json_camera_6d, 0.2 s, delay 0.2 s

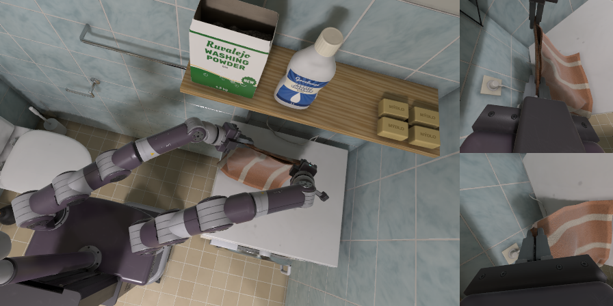R 271 42 1019, 23 -36 90, -42 80 43, 8. L 67 -37 1000, 80 16 58, -48 76 44, 9. Camera 2062, 11 -31 -95
{"right": {"position": [0.271, 0.042, 1.019], "rotation": [0.876, 0.481, -0.035, -0.421, 0.799, 0.429], "gripper": 0.008}, "left": {"position": [0.067, -0.037, 1.000], "rotation": [0.377, 0.626, -0.683, -0.475, 0.764, 0.437], "gripper": 0.009}}

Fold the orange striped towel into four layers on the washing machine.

{"right": {"position": [0.270, 0.054, 0.959], "rotation": [0.877, 0.479, -0.040, -0.422, 0.807, 0.413], "gripper": 0.008}, "left": {"position": [0.061, -0.013, 0.948], "rotation": [0.445, 0.459, -0.769, -0.434, 0.862, 0.263], "gripper": 0.008}}
